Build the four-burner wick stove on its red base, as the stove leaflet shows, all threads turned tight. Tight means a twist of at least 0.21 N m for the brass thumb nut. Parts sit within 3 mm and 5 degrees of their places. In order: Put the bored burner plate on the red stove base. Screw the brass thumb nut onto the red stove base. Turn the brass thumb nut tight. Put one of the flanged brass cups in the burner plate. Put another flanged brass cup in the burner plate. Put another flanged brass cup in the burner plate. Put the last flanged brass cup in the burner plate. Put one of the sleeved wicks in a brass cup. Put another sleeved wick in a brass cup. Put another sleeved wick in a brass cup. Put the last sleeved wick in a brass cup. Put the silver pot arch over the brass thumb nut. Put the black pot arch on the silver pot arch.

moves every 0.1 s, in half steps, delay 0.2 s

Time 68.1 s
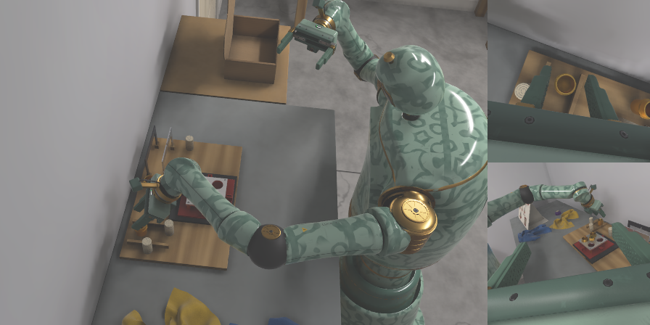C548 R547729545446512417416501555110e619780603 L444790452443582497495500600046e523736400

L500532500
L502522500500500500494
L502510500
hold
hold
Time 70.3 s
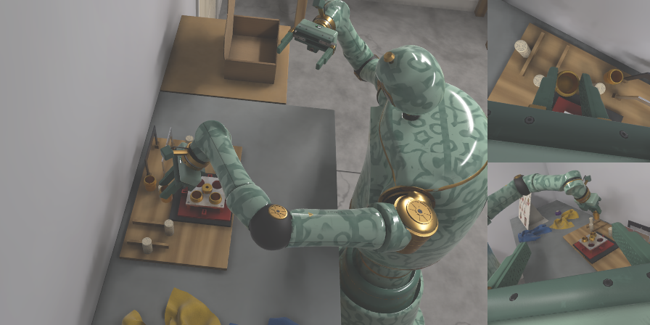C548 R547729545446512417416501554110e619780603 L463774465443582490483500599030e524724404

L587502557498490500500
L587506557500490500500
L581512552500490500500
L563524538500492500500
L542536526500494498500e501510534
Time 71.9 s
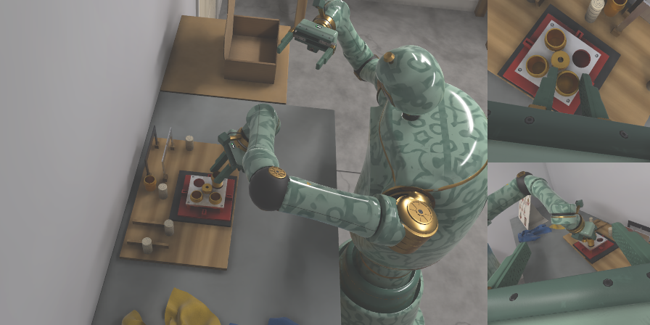C548 R547729545446512417416501555110e619780603 L494786486446582483470500595030e524722426

L502524500
L500526498
L500522498
L502512500
L502502500
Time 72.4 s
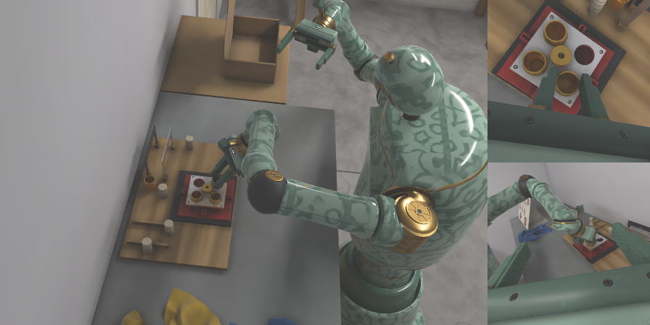C548 R547729545446512417416501555110e619780603 L494791486446582483470500595030e523725427

hold
hold
L500500500500500500510
hold
hold
hold
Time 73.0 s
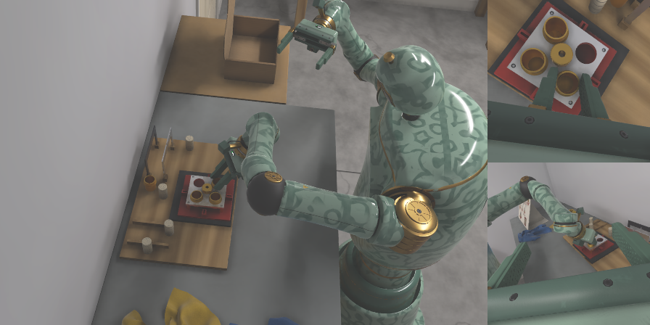C548 R547729545446512417416501555110e619780603 L494793486446582483470500595039e523726427

L502486500500504500500
L502462500500510500500
L498438502500518500500
L494424503500528500500
L483428504500534500500
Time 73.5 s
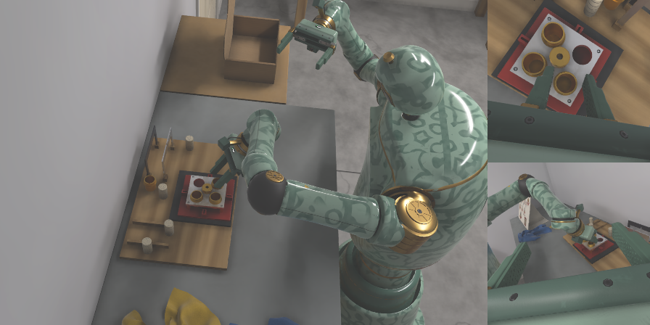C548 R547729545446512417416501555110e619780603 L494788487445582486475500597040e523724426

L471450505500536500500
L459472506500536500500
L451484507500536500500
L445492507502536502503
L441496506502538502500
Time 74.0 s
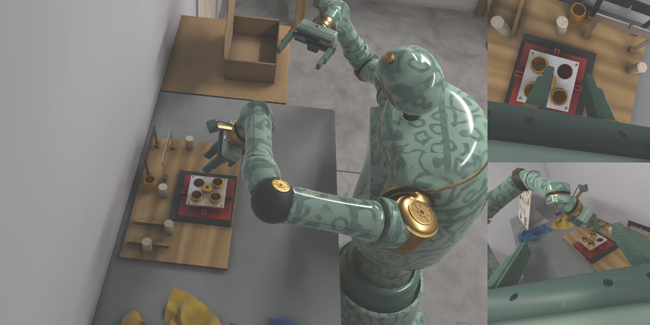C548 R547729545446512417416501555110e619780603 L486774488443582504507500600040e524717416

L439498508500538500500
L437500508500538500500
L437500508502538502500
L437500506502536502500
L439500506502536500503
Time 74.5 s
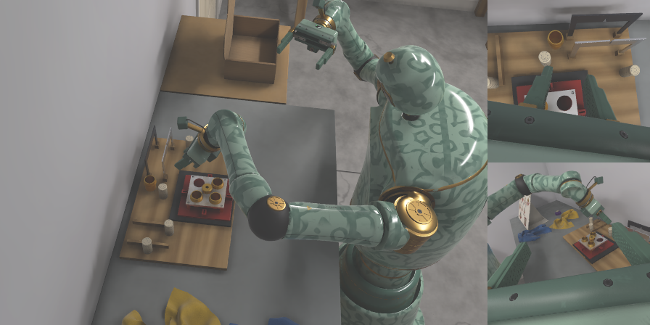C548 R547729545446512417416501555110e619780603 L469774490448582524541500591043e523724409

L441500508502538500500
L445504507502538502500
L451512505500538502500
L459526506500534502500
L467546507502528500500
